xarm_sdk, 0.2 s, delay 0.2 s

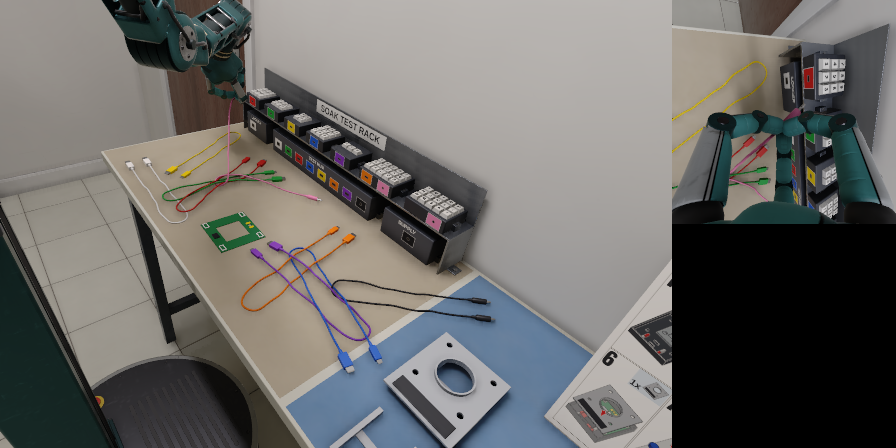R 485 362 149, 47 25 -84, 78 -57 27, 0, tips 0 -9 137, 5 3 135, -9 5 137. Base. Camera -30 -603 554, 56 57 -60, 76 -64 9
arm.set_servo_cartesian([485.3, 361.7, 149.0, 162.5, -27.7, 62.5])
arm.set_gripper_position(2)
arm.move_thumb(0.0, -8.9, 137.1)
arm.move_index(5.5, 3.2, 135.0)
arm.move_middle(-8.8, 5.1, 137.2)
base.move(0.0, 0.0, 0.0)

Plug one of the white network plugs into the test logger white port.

arm.set_servo_cartesian([489.1, 384.5, 144.4, 162.4, -27.4, 69.0])
arm.set_gripper_position(0)
arm.move_thumb(0.0, -1.9, 133.1)
arm.move_index(-0.5, 0.2, 131.0)
arm.move_middle(-0.8, 0.1, 131.2)
